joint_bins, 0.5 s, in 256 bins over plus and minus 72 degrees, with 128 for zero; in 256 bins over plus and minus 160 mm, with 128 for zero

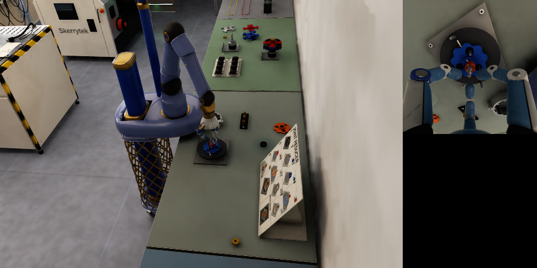R joints 45 13 7 141 -4 25 -157, 284 -181 89, 1 -1 -100, -52 85 -2, 29, tips 0 -24 132, 19 11 131, -18 11 132. Torso joints 586. Base. Camera 550 -1479 1249, -18 74 -65, 98 16 -9

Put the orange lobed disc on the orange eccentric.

102 133 131 109 126 143 182 122 128 118 138 138 133 138 118 133 138 128 128 128 128
